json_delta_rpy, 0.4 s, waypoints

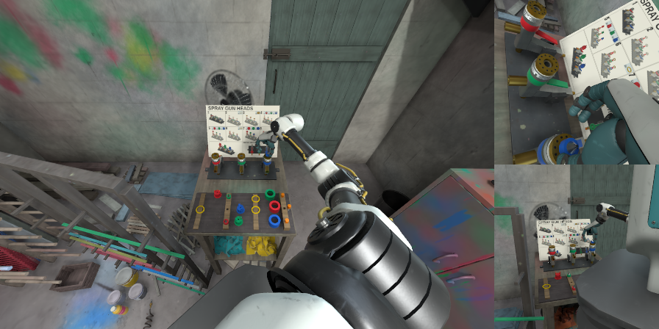R 490 -534 976, -1 0 -100, 98 20 -1, 48, tips 14 13 125, 24 77 126, 6 77 126, -10 40 66, -21 39 59. Base. Head -40 45. Camera 54 -58 1538, 54 -45 -71, -64 -77 0

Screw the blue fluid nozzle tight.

{"arm": {"position": {"x": 12.7, "y": 9.6, "z": -0.1}, "rotation": {"roll": -0.4, "pitch": -0.4, "yaw": 3.6}, "grip": 0.44, "thumb": {"thumb_x": 1.4, "thumb_y": 6.9, "thumb_z": -1.0}, "index": {"index_x": -0.1, "index_y": 0.6, "index_z": -0.1}, "middle": {"middle_x": 0.0, "middle_y": 0.5, "middle_z": -0.4}, "ring": {"ring_x": -0.1, "ring_y": 0.1, "ring_z": -0.6}, "little": {"little_x": 0.3, "little_y": 0.2, "little_z": -0.4}}, "base": {"forward": 0.3, "left": -0.1, "turn_left": 0.0}}
